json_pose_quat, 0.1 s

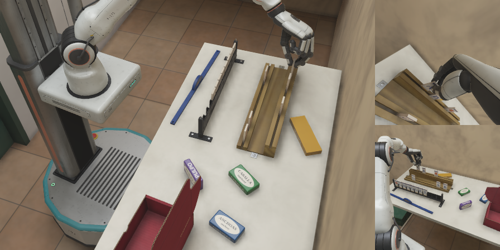R 749 372 136, 15 -31 -94, 98 16 10, 2, tips 21 54 176, 33 77 178, 8 77 178, -14 57 90, -30 56 80. Base. Camera 934 -836 1118, -31 58 -75, 89 45 -2
{"arm": {"position": [0.749, 0.372, 0.136], "rotation": [0.160, 0.645, 0.744, -0.071], "gripper": 0.002, "thumb": [0.021, 0.054, 0.176], "index": [0.033, 0.077, 0.178], "middle": [0.008, 0.077, 0.178], "ring": [-0.014, 0.057, 0.090], "little": [-0.030, 0.056, 0.080]}, "base": [0.000, 0.000, 0.000]}

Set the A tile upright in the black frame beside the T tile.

{"arm": {"position": [0.748, 0.370, 0.157], "rotation": [0.197, 0.636, 0.746, -0.030], "gripper": 0.000, "thumb": [0.022, 0.067, 0.172], "index": [0.032, 0.071, 0.175], "middle": [0.008, 0.070, 0.174], "ring": [-0.014, 0.057, 0.086], "little": [-0.029, 0.057, 0.077]}}
